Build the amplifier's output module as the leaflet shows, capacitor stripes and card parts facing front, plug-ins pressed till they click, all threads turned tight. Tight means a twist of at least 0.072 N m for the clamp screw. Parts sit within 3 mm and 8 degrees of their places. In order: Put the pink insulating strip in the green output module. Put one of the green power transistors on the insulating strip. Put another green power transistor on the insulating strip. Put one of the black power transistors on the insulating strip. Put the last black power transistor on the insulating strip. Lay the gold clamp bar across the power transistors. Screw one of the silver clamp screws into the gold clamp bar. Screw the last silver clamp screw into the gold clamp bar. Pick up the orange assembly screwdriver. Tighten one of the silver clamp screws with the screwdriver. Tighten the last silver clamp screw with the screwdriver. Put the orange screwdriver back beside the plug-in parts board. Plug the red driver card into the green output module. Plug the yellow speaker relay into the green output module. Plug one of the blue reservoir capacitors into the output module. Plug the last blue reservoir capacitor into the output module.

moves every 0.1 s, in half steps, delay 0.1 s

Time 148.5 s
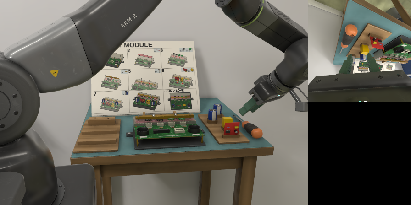C518 R570573443461582542428501431038e519471391

R466504479471422456500
R469504481477422451500
R473504484486424451500
R476504487491430453500
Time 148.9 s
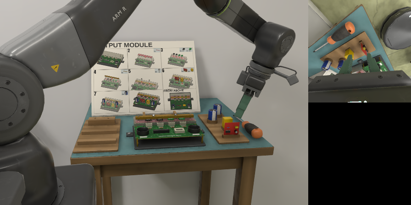C518 R563574438482598504484501401038e506463398

R482508491495448465500
R487510495499468478500
R492508497499484489500
hold
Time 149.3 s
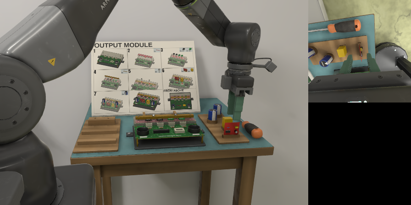C518 R560575437499600500511500401038e499458399

hold
hold
hold
R498508496500500500480
R498518496
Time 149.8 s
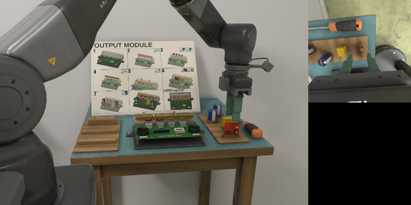C518 R560577437500600500512500401038e499458399

R498524496
R498524496
R499516498
hold
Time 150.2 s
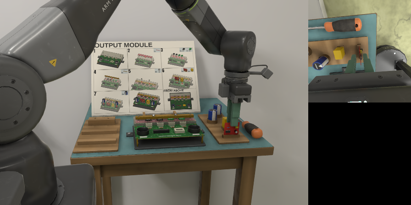C518 R560581437500600499512499401018e501461401

hold
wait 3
R499498498502500499482
hold
hold
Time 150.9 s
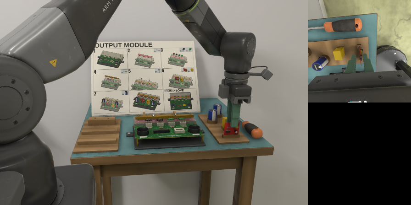C518 R560581437500600500512500401018e501460401

hold
hold
hold
R497490499
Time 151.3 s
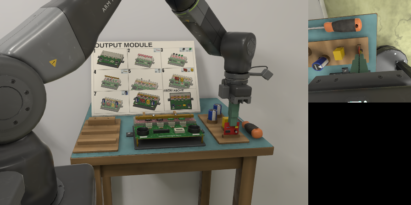C518 R560581437500600500512500401001e501460401

R497474499
R488452497
R471434496
R444438493
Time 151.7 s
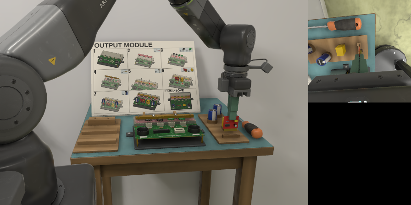C518 R557572437501600500512500401001e497455398

R413462490
R394484490
R389494490
R389498490
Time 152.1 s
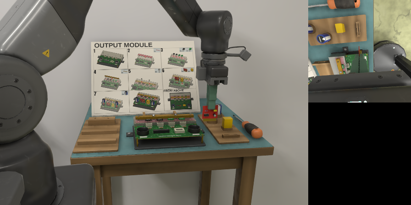C518 R534567435501600500512500401001e483444394

R389500490
R393500489
R397504489
R419510492
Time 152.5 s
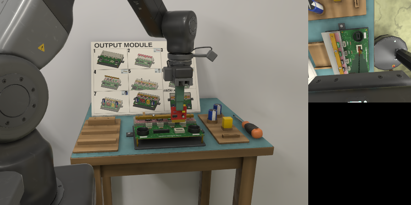C518 R514568433501600500512500401001e471438391

R446520494
R474520497
R490510498
hold
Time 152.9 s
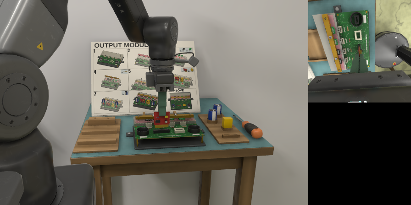C518 R507571432500600500512500401001e468438393

hold
R499502498
R499506498
R499508498
R500508500
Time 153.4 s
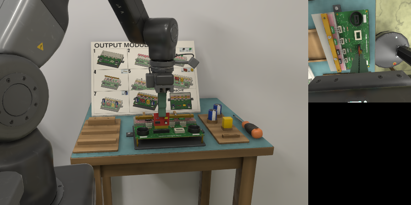C518 R507572432500600500512500401001e469439394

R500512500
R499514498
R499520498
R499524498
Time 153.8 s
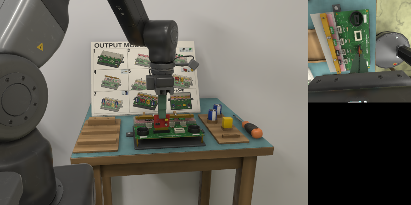C518 R507573432501600501512501401001e469439394

R500524500
R502524499
hold
hold
